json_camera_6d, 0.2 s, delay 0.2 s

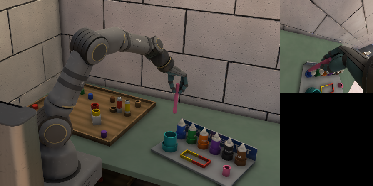R 141 -10 1466, -1 89 45, 97 -10 22, 7, tips 13 30 104, 20 50 106, 5 49 105. Base. Camera 1692, 2 -90 -44
{"arm": {"position": [0.141, -0.010, 1.466], "rotation": [-0.242, -0.436, 0.867, 0.970, -0.100, 0.220], "gripper": 0.007, "thumb": [0.013, 0.030, 0.104], "index": [0.020, 0.050, 0.106], "middle": [0.005, 0.049, 0.105]}, "base": [0.000, 0.000, 0.000]}

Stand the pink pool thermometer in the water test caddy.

{"arm": {"position": [0.193, 0.031, 1.389], "rotation": [-0.173, -0.434, 0.884, 0.985, -0.075, 0.156], "gripper": 0.000, "thumb": [0.014, 0.041, 0.101], "index": [0.019, 0.043, 0.104], "middle": [0.005, 0.045, 0.103]}, "base": [0.000, 0.000, 0.000]}
